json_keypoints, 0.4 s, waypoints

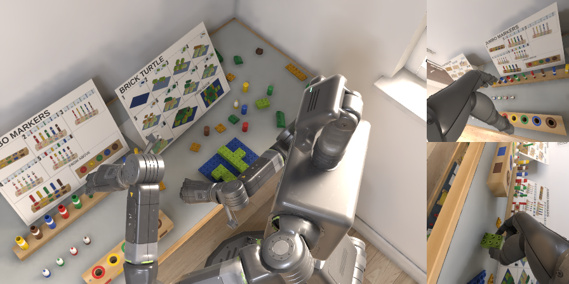R 340 -67 35, 41 -58 -70, 82 57 0, 15, tips 15 25 124, 15 66 125, 7 44 66, -10 40 59, -21 40 53. L 470 137 335, 0 0 -100, -100 0 0, 96, tips 15 12 123, 21 -106 124, 4 -106 125, -13 -107 122, -28 -104 102. Base. Camera 92 596 1455, 14 -51 -85, -95 -32 4
{"right": {"points": [291.0, 2.3, 119.5, 325.9, -77.3, 35.0, 354.3, -57.5, 35.1], "thumb": [15.4, 25.4, 123.9], "index": [15.4, 66.1, 125.1], "middle": [6.9, 43.8, 66.0], "ring": [-9.6, 39.9, 58.5], "little": [-21.5, 40.3, 53.3]}, "left": {"points": [470.1, 137.0, 455.1, 411.8, 136.9, 335.2, 527.8, 136.9, 335.0], "thumb": [15.1, 12.0, 123.1], "index": [21.1, -105.7, 124.2], "middle": [4.0, -106.2, 125.3], "ring": [-12.5, -106.9, 121.5], "little": [-28.1, -104.4, 102.2]}, "base": [0.0, 0.0, 0.000]}

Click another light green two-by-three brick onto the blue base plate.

{"right": {"points": [299.6, -9.0, 165.2, 332.1, -73.8, 69.0, 348.9, -62.1, 69.0], "thumb": [17.2, 44.5, 118.2], "index": [18.2, 46.8, 119.0], "middle": [6.9, 44.3, 63.4], "ring": [-10.6, 41.6, 56.8], "little": [-21.5, 41.5, 51.5]}, "left": {"points": [470.0, 137.1, 455.1, 411.8, 137.0, 335.2, 527.8, 137.0, 335.0]}}
